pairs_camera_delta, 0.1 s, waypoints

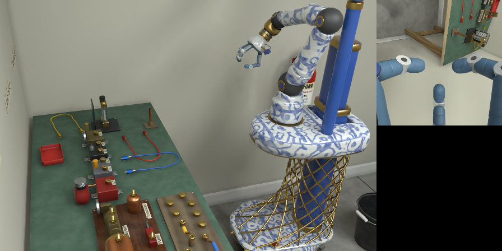R 237 -286 1811, -66 72 24, -75 -65 -14, 42, tips 0 -30 134, 24 14 133, -24 14 132. Base. Camera 1750, 2 -88 -48

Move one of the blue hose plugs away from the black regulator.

position x=-9 y=+8 z=-8 rotation rx=+5.7 ry=-5.9 rz=-4.5 grip=-3 thumb thumb_x=+0 thumb_y=-6 thumb_z=+4 index index_x=-1 index_y=-1 index_z=+0 middle middle_x=+1 middle_y=+0 middle_z=+0
